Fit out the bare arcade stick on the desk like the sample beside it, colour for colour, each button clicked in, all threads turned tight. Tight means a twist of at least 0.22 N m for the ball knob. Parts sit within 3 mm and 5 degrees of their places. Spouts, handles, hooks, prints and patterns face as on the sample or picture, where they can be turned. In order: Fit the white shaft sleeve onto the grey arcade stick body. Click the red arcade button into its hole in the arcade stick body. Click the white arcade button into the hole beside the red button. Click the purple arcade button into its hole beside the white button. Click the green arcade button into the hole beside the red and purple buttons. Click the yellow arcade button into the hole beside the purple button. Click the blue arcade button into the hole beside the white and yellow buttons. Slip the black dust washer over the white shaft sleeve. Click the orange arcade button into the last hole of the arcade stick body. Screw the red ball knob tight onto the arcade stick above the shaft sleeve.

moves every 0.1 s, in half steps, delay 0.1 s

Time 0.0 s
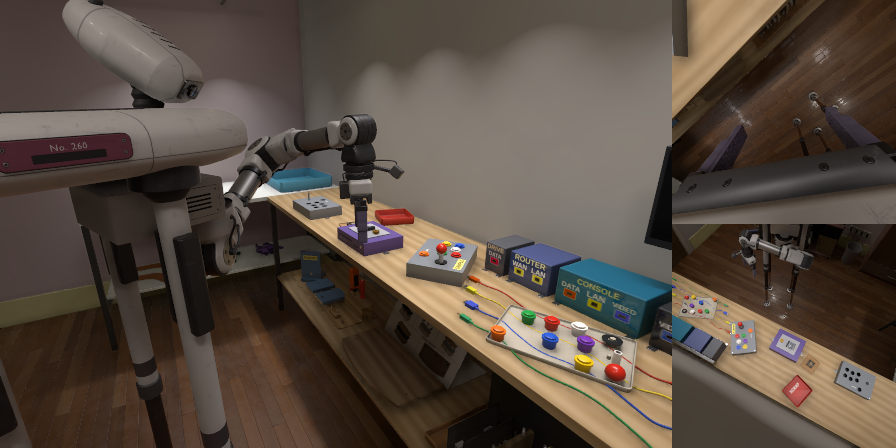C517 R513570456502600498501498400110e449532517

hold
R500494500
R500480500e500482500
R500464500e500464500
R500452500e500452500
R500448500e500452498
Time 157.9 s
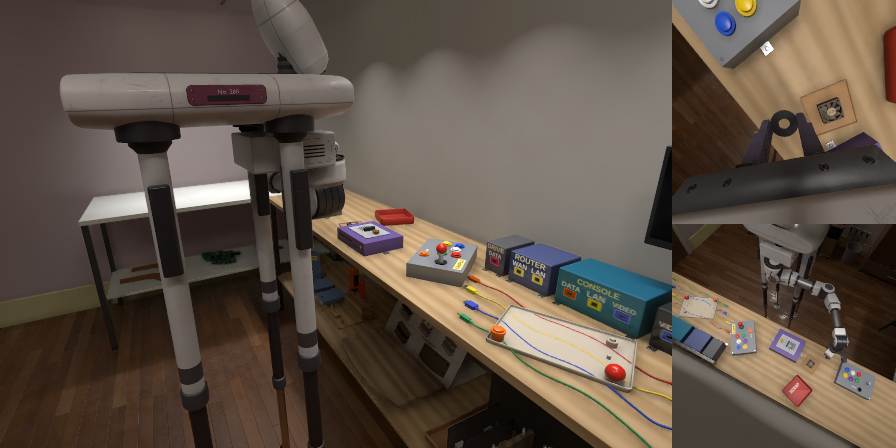C517 R489599652499599512600500508034e441556571

B500502500
B500505500
B500510500
B501516500
B501522500
B501527500
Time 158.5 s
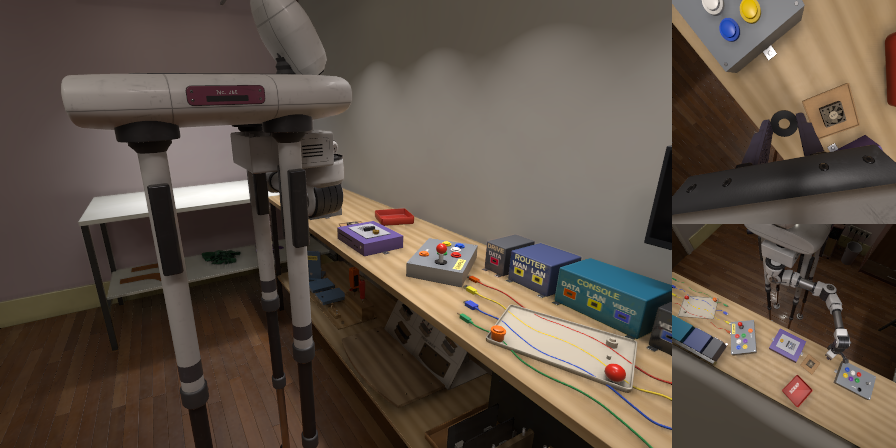C517 R487599655499599513600500508034e439556574

B500531500
B501534500
B501537500
B501540501
B501543501
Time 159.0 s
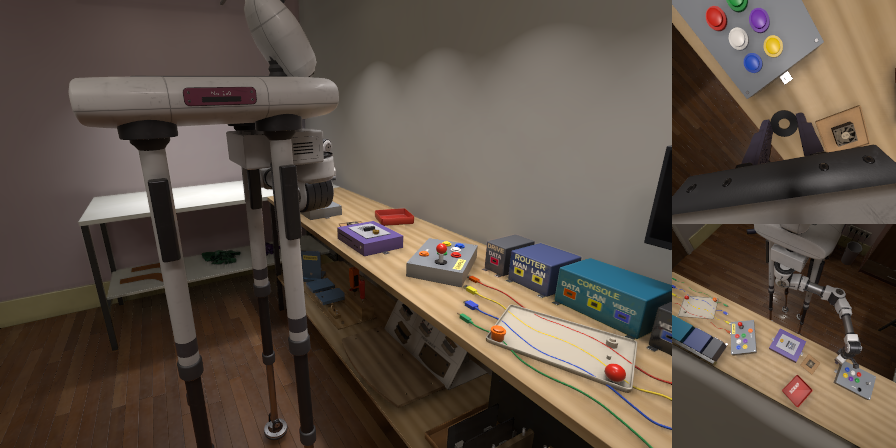C517 R480599670499599512600500508034e432556589

B501545500
B501545500
B501544500
B502543500
B502542500
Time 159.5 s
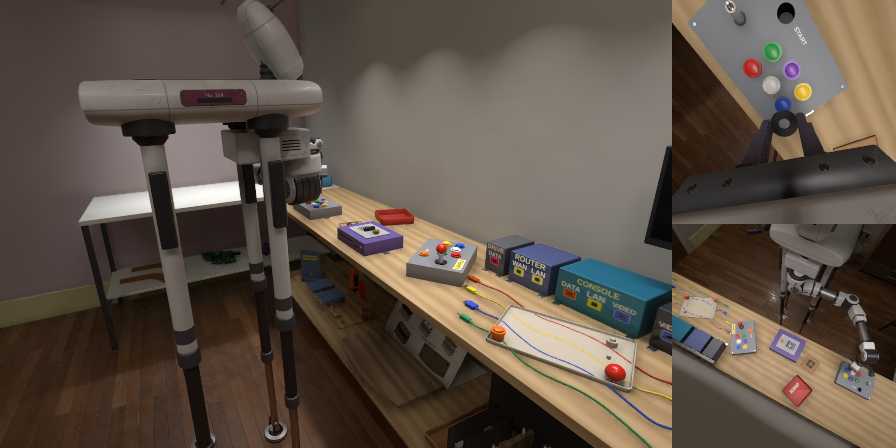C517 R470599690499599512600500509034e422556609

B501541500
B500538500
B501534500
B501529501
B501525500
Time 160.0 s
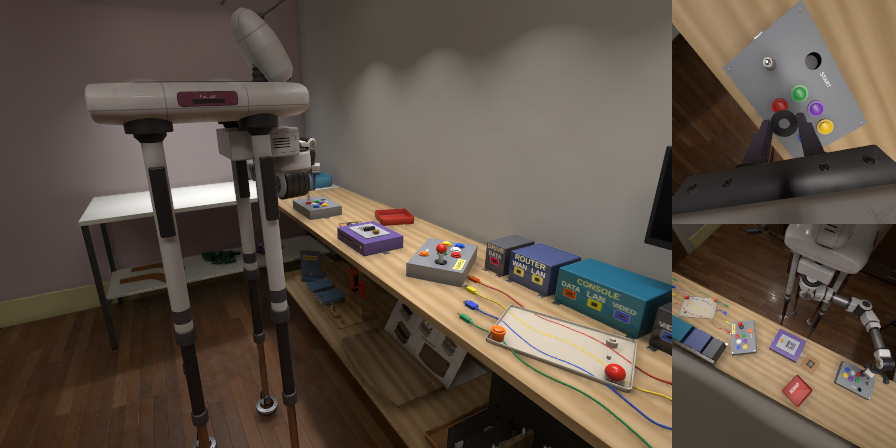C517 R461599709499599512600500509034e413556628

B500520500
B500515500
B500509500
hold
hold
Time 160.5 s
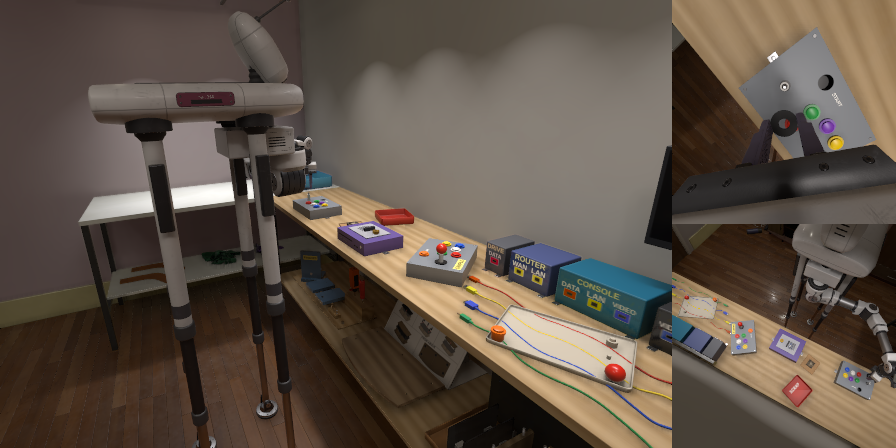C517 R457599717499599512600500509034e409556636

hold
R501506512
R502514526
R505524541
R506528551
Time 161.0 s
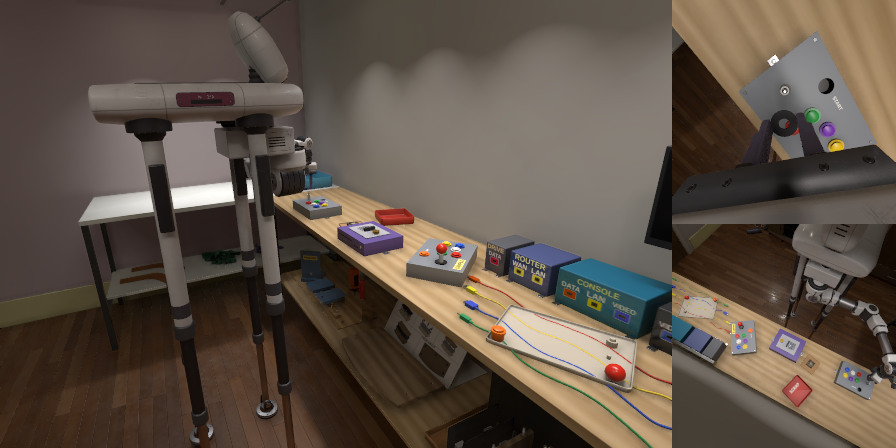C517 R457600720499599512600500509034e411557637

R505524546
R503516533502502501500
R500508516
hold
hold
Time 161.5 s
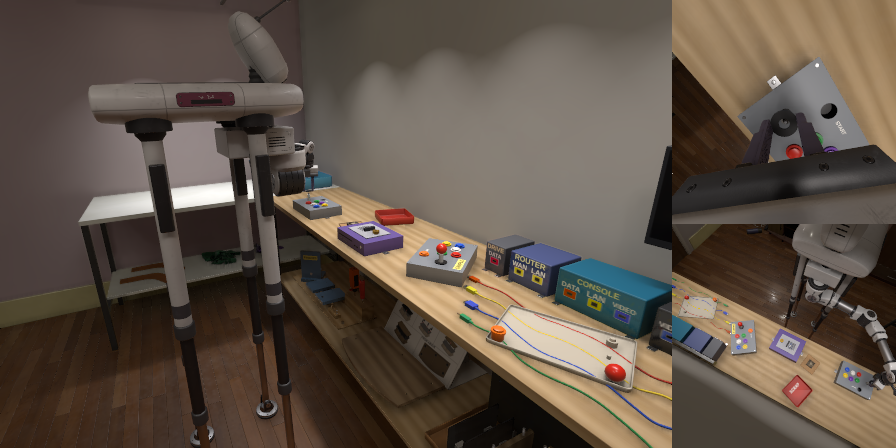C517 R458606729499599512600500508034e419558642

hold
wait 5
R501500503
hold
hold
hold
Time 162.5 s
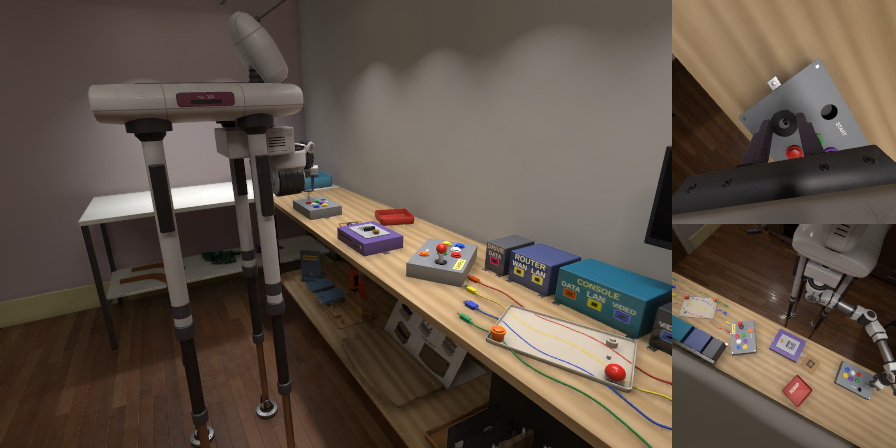C517 R458606730499599513600500508034e419558642

R501502498
R504506497
R502506496
hold
hold
hold
